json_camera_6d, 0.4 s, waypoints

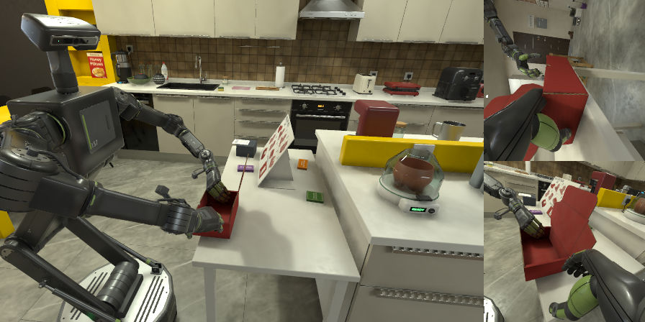R -129 213 801, -23 65 72, 75 -36 56, 63, tips 15 8 125, 21 85 125, 4 85 125, -12 86 122, -28 88 109. L -77 170 1107, 63 77 2, 25 -23 94, 4, tips 10 -33 123, 19 -51 124, 3 -52 125, -13 -53 122, -27 -57 109. Base. Camera 1394, 2 -90 -43
{"right": {"position": [-0.129, 0.213, 0.801], "rotation": [-0.626, -0.666, 0.406, 0.746, -0.360, 0.560], "gripper": 0.063, "thumb": [0.015, 0.008, 0.125], "index": [0.021, 0.085, 0.125], "middle": [0.004, 0.085, 0.125], "ring": [-0.012, 0.086, 0.122], "little": [-0.028, 0.088, 0.109]}, "left": {"position": [-0.077, 0.170, 1.107], "rotation": [-0.732, 0.589, 0.343, 0.253, -0.232, 0.939], "gripper": 0.004, "thumb": [0.010, -0.033, 0.123], "index": [0.019, -0.051, 0.124], "middle": [0.003, -0.052, 0.125], "ring": [-0.013, -0.053, 0.122], "little": [-0.027, -0.057, 0.109]}, "base": [0.000, 0.000, 0.000]}

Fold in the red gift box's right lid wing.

{"right": {"position": [-0.106, 0.217, 0.798], "rotation": [-0.425, -0.844, 0.328, 0.872, -0.285, 0.398], "gripper": 0.063, "thumb": [0.015, 0.009, 0.124], "index": [0.021, 0.085, 0.125], "middle": [0.004, 0.085, 0.125], "ring": [-0.012, 0.087, 0.122], "little": [-0.028, 0.088, 0.109]}, "left": {"position": [-0.082, 0.186, 1.114], "rotation": [-0.712, 0.604, 0.359, 0.269, -0.238, 0.933], "gripper": 0.000, "thumb": [0.019, -0.066, 0.108], "index": [0.019, -0.036, 0.117], "middle": [0.004, -0.044, 0.120], "ring": [-0.012, -0.048, 0.119], "little": [-0.027, -0.055, 0.109]}, "base": [0.000, 0.000, 0.000]}
